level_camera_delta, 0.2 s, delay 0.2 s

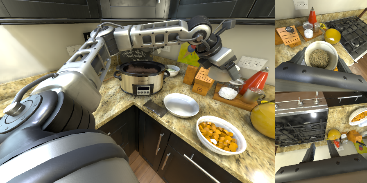R 485 155 -140, 42 71 57, -81 0 59, 40. L 331 161 355, 76 64 9, 12 0 -99, 86. Base. Head 52 36. Camera 439, 0 59 81, 100 0 0

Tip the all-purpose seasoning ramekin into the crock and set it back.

R500500500 L440514567493491489486 B500500500
